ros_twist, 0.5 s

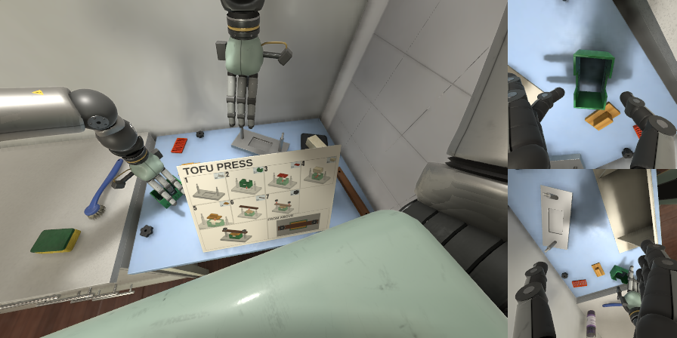R 501 -131 342, -1 0 -100, -89 45 1, 126, tips 0 -75 145, 23 74 147, 0 74 147, -23 74 147. L 505 186 92, 0 -1 -100, 83 56 0, 80, tips 0 50 145, 23 -98 133, 0 -48 147, -23 -98 133. Base. Camera 123 -22 608, 54 -18 -82, -32 -95 0

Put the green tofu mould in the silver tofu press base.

right_twist: {linear: {x: -0.001, y: -0.001, z: 0.000}, angular: {x: 0.00, y: 0.00, z: 0.00}}
right_gripper: {position: 0.126}
right_thumb: {thumb_x: 0.000, thumb_y: 0.000, thumb_z: 0.000}
right_index: {index_x: 0.000, index_y: 0.000, index_z: 0.000}
right_middle: {middle_x: 0.000, middle_y: 0.000, middle_z: 0.000}
right_ring: {ring_x: 0.000, ring_y: 0.000, ring_z: 0.000}
left_twist: {linear: {x: -0.003, y: -0.001, z: -0.041}, angular: {x: 0.00, y: 0.01, z: -0.02}}
left_gripper: {position: 0.080}
left_thumb: {thumb_x: 0.000, thumb_y: 0.000, thumb_z: 0.000}
left_index: {index_x: 0.000, index_y: 0.000, index_z: 0.000}
left_middle: {middle_x: 0.000, middle_y: 0.000, middle_z: 0.000}
left_ring: {ring_x: 0.000, ring_y: 0.000, ring_z: 0.000}
cmd_vel: {linear: {x: 0.000, y: 0.000}, angular: {z: 0.000}}
